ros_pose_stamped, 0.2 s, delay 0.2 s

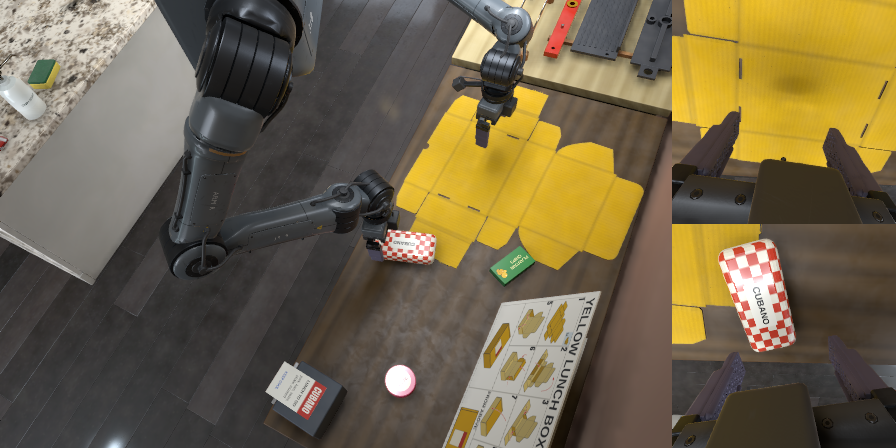R 157 -188 913, 0 0 -100, -18 -98 0, 94. L 416 106 924, 0 0 -100, -49 -87 0, 94. Base. Camera 280 -705 2015, -19 44 -88, 98 8 -17
right_pose: {position: {x: 0.1571, y: -0.1877, z: 0.9128}, orientation: {x: -0.996, y: 0.088, z: -0.002, w: 0.000}}
right_gripper: {position: 0.0940}
left_pose: {position: {x: 0.4164, y: 0.1062, z: 0.9236}, orientation: {x: -0.968, y: 0.251, z: -0.001, w: 0.001}}
left_gripper: {position: 0.0940}
base: {forward: 0.0000, left: 0.0000, turn_left: 0.000}

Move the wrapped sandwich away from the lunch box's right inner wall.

right_pose: {position: {x: 0.1555, y: -0.1899, z: 0.9130}, orientation: {x: -0.996, y: 0.088, z: -0.002, w: 0.000}}
left_pose: {position: {x: 0.4154, y: 0.1038, z: 0.9232}, orientation: {x: -0.968, y: 0.251, z: -0.001, w: 0.001}}
base: {forward: 0.0149, left: 0.0172, turn_left: 0.050}
